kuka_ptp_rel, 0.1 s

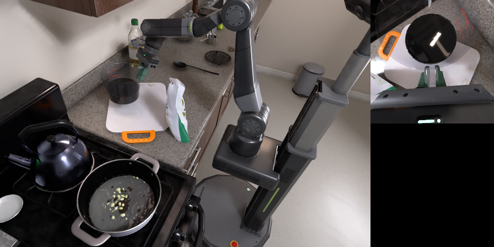R joints 1 29 75 25 65 -70, 605 19 1069, 22 38 -90, 87 -49 0, 12. Torso joints 450. Camera 89 822 1685, 23 -69 -69, -92 -39 8

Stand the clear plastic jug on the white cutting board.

PTP_REL {A1 1.12, A2 1.35, A3 -0.16, A4 0.32, A5 0.05, A6 -2.81}
GRIP(0.0)
